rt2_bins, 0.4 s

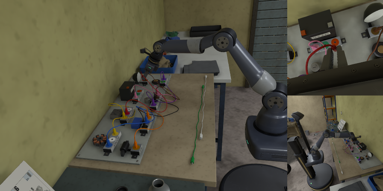R 744 -159 128, 53 -7 -85, -1 -100 8, 12. Base. Camera 372 1089 684, 26 -85 -46, -96 -24 -11

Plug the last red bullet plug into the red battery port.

0 148 127 94 142 107 111 255 128 128 128
